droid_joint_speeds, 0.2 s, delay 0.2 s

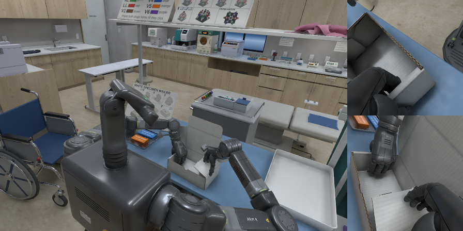R joints 61 42 -53 109 69 -73 20, 473 -102 117, -9 12 -99, 77 64 0, 81, tips 15 0 124, 21 97 125, 4 95 125, -13 95 122, -28 96 107. L joints 81 28 -89 71 106 -74 -64, 507 115 18, 0 22 -98, 24 95 22, 4, tips 16 -42 124, 21 -61 124, 4 -59 124, -12 -56 121, -27 -61 109. Torso joints 307. Base. Camera -287 -373 788, 75 48 -45, 56 -83 4

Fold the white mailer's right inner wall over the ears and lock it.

[0.05, -0.06, -0.13, -0.37, 0.42, 0.10, -1.03, 0.21, 0.000, 0.023, 0.000, -0.002, -0.024, 0.001, -0.001, -0.020, -0.001, 0.000, -0.016, 0.000, -0.001, -0.007, 0.002, -0.03, 0.03, 0.04, 0.00, 0.04, 0.03, -0.04, 1.00, 0.000, 0.000, 0.000, 0.000, 0.000, 0.000, 0.000, 0.000, 0.000, 0.000, 0.000, 0.000, 0.000, 0.000, 0.000, -0.004, 0.000, 0.000, 0.00]
